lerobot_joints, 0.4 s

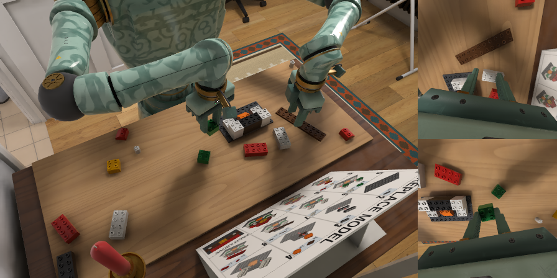R joints 104 25 -84 107 -129 119 30, 478 -70 896, 0 -1 -100, 19 -98 1, 30. L joints 102 35 -86 96 125 -114 -12, 550 161 869, 0 0 -100, 94 -34 0, 39. Torso joints 200. Base. Camera 864 -292 1470, -50 28 -82, 49 87 0
{"right_j1.pos": 103.9, "right_j2.pos": 25.0, "right_j3.pos": -83.8, "right_j4.pos": 106.6, "right_j5.pos": -129.4, "right_j6.pos": 118.7, "right_j7.pos": 30.4, "right_grip.pos": 28, "left_j1.pos": 101.8, "left_j2.pos": 35.1, "left_j3.pos": -85.6, "left_j4.pos": 95.9, "left_j5.pos": 125.4, "left_j6.pos": -114.0, "left_j7.pos": -11.9, "left_grip.pos": 36, "t1.pos": 200.1, "forward.pos": 0.0, "left.pos": 0.0, "turn_left.pos": 0.0}

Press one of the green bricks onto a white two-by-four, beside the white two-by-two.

{"right_j1.pos": 100.6, "right_j2.pos": 12.1, "right_j3.pos": -82.8, "right_j4.pos": 103.5, "right_j5.pos": -133.6, "right_j6.pos": 120.1, "right_j7.pos": 49.6, "right_grip.pos": 0, "left_j1.pos": 101.8, "left_j2.pos": 35.1, "left_j3.pos": -85.6, "left_j4.pos": 95.9, "left_j5.pos": 125.3, "left_j6.pos": -113.9, "left_j7.pos": -11.8, "left_grip.pos": 36, "t1.pos": 200.1, "forward.pos": 0.0, "left.pos": 0.1, "turn_left.pos": 0.0}
